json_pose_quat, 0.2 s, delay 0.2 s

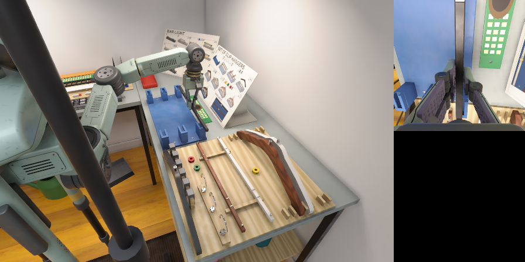R 671 335 110, -12 -1 -99, 99 -4 -11, 11. Base. Camera 376 -520 681, 27 73 -63, 93 -37 -3
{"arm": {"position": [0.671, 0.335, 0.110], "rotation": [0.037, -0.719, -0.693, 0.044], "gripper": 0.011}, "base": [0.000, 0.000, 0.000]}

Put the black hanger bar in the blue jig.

{"arm": {"position": [0.672, 0.407, 0.096], "rotation": [0.042, -0.719, -0.693, 0.044], "gripper": 0.000}}
